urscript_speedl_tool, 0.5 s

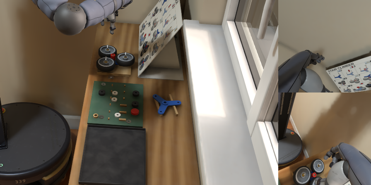R -59 839 1438, 0 100 0, -56 0 83, 34, tips 15 13 125, 15 81 126, 6 43 74, -10 40 66, -21 39 59. L 101 503 1656, 0 100 0, -97 0 -24, 96, tips 15 12 123, 21 -106 124, 4 -106 125, -13 -107 122, -28 -104 102. Camera 1815, 5 63 78, 100 -8 0

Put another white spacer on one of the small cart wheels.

speedl(in_tool([0.000, 0.000, 0.000, 0.00, 0.00, 0.00]), a=5) # right
rq_move(64) # right
set_thumb([0.002, -0.042, -0.006]) # right
set_index([0.002, 0.039, -0.006]) # right
set_middle([0.000, 0.000, 0.000]) # right
set_ring([0.000, 0.000, 0.000]) # right
set_little([0.000, 0.000, 0.000]) # right
speedl(in_tool([0.000, 0.000, 0.000, 0.00, 0.00, 0.00]), a=5) # left
rq_move(0) # left
set_thumb([0.000, 0.000, 0.000]) # left
set_index([0.000, 0.000, 0.000]) # left
set_middle([0.000, 0.000, 0.000]) # left
set_ring([0.000, 0.000, 0.000]) # left
set_little([0.000, 0.000, 0.000]) # left
